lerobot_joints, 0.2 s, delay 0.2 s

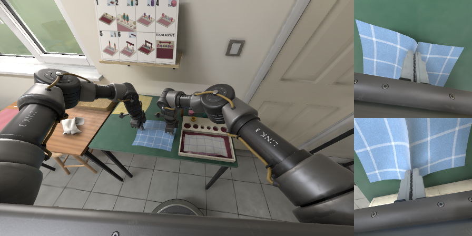R joints 85 -18 -119 50 -65 13 78, 552 60 819, 0 0 -100, 99 -10 0, 2. L joints 91 25 -123 79 -57 6 50, 579 259 819, 1 0 -100, 99 -11 1, 2. Torso joints 753. Base. Head 3 49. Camera 128 4 1446, 66 3 -75, 5 -100 0
{"right_j1.pos": 84.6, "right_j2.pos": -17.8, "right_j3.pos": -118.8, "right_j4.pos": 49.6, "right_j5.pos": -65.3, "right_j6.pos": 13.0, "right_j7.pos": 77.5, "right_grip.pos": 2, "left_j1.pos": 90.5, "left_j2.pos": 24.6, "left_j3.pos": -123.1, "left_j4.pos": 79.3, "left_j5.pos": -57.4, "left_j6.pos": 6.1, "left_j7.pos": 50.4, "left_grip.pos": 2, "t1.pos": 752.8, "forward.pos": 0.0, "left.pos": 0.0, "turn_left.pos": 0.0, "pan.pos": 2.9, "tilt.pos": 48.6}

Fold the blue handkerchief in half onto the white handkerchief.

{"right_j1.pos": 89.3, "right_j2.pos": -15.9, "right_j3.pos": -114.7, "right_j4.pos": 54.8, "right_j5.pos": -69.0, "right_j6.pos": 13.3, "right_j7.pos": 79.3, "right_grip.pos": 0, "left_j1.pos": 95.1, "left_j2.pos": 26.1, "left_j3.pos": -121.2, "left_j4.pos": 83.1, "left_j5.pos": -61.5, "left_j6.pos": 7.8, "left_j7.pos": 51.8, "left_grip.pos": 0, "t1.pos": 753.0, "forward.pos": -0.1, "left.pos": 0.0, "turn_left.pos": 0.0, "pan.pos": 2.9, "tilt.pos": 48.6}
